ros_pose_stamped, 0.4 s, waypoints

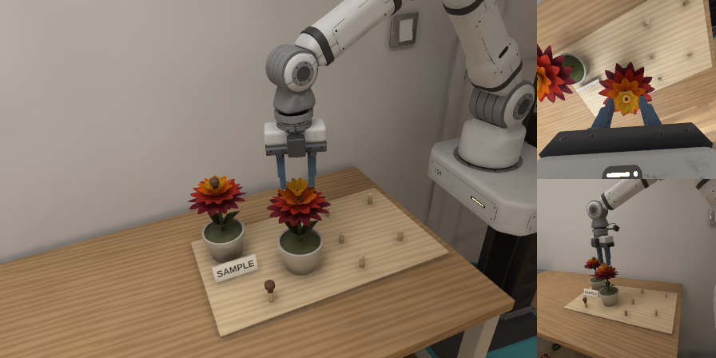R 635 121 1034, 0 0 -100, -96 26 0, 44. Camera 833 745 1449, -19 -83 -53, -96 27 -8
pose: {position: {x: 0.6351, y: 0.1211, z: 1.0335}, orientation: {x: -0.607, y: 0.795, z: 0.001, w: 0.000}}
gripper: {position: 0.0445}

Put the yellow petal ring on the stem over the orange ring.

pose: {position: {x: 0.6353, y: 0.1210, z: 1.0202}, orientation: {x: -0.607, y: 0.795, z: 0.002, w: 0.000}}
gripper: {position: 0.0443}
